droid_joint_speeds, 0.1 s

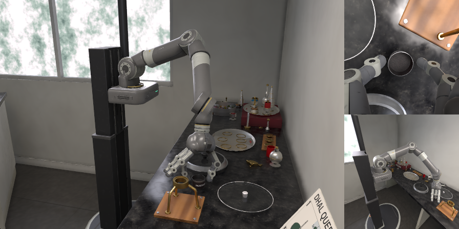R joints 6 65 -47 88 39 43 74, 549 -444 51, 1 -28 -96, -89 -43 11, 63, tips 0 -45 176, 30 124 157, 0 42 178, -30 124 157. Torso joints 918. Base. Camera 764 -1422 604, -30 91 -29, 95 31 -1

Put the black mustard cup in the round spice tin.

[0.00, 0.00, 0.00, 0.00, 0.00, 0.00, 0.00, 0.58, 0.000, 0.000, 0.000, 0.000, 0.000, 0.000, 0.000, 0.000, 0.000, 0.000, 0.000, 0.000, 0.000, 0.000, 0.000, 0.00]
